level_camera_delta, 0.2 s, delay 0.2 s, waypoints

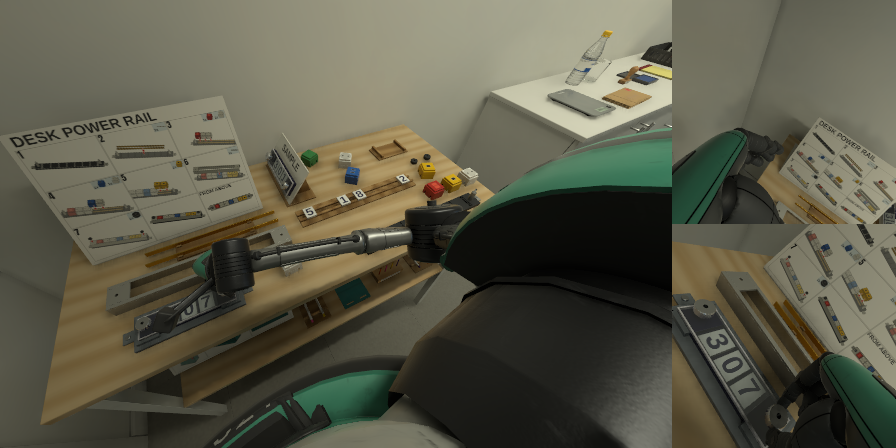R -229 497 223, -1 100 0, -79 -1 61, 11, tips 14 28 125, 15 64 126, 7 45 69, -10 41 62, -21 41 55. L -477 51 36, 42 57 70, 91 -25 -34, 96, tips 15 12 123, 21 -106 124, 4 -106 125, -13 -107 122, -28 -104 102. Base. Head -34 49. Camera 537, 2 78 63, 100 -2 0

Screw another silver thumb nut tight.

R500500500499499500501t488500500i512500500m500500500r500500500l500500499 L500500500500500500500 B500500500 E502497
